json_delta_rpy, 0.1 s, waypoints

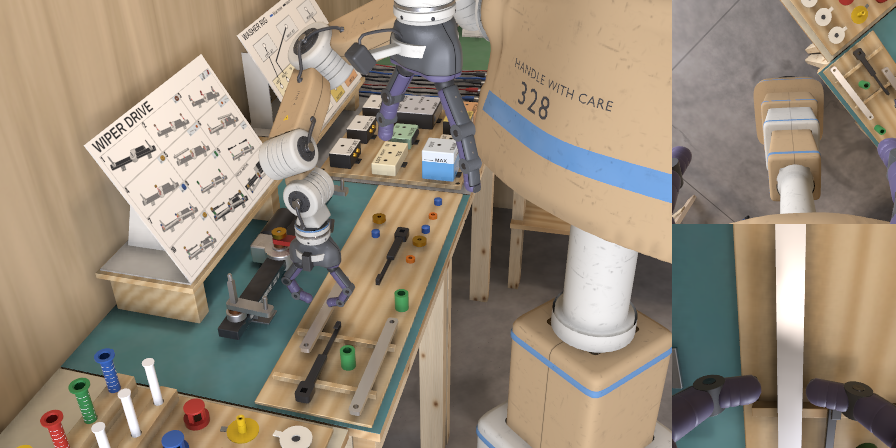R 283 -374 37, 0 0 -100, -61 79 0, 27, tips 0 -23 130, 0 21 130. L 347 21 526, 0 0 -100, 0 -100 0, 126, tips 0 75 146, 0 -74 147. Base. Camera 802 607 915, -42 -73 -54, -84 54 -7

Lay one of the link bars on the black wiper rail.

{"right": {"position": {"x": -5.7, "y": 1.2, "z": -33.7}, "rotation": {"roll": -0.2, "pitch": -0.1, "yaw": 2.0}, "thumb": {"thumb_x": 0.0, "thumb_y": -0.2, "thumb_z": 0.1}, "index": {"index_x": 0.0, "index_y": 0.3, "index_z": 0.1}}, "left": {"position": {"x": 0.2, "y": 0.5, "z": -0.2}, "rotation": {"roll": -0.1, "pitch": 0.0, "yaw": 0.0}}, "base": {"forward": 0.5, "left": 0.0, "turn_left": 0.0}}
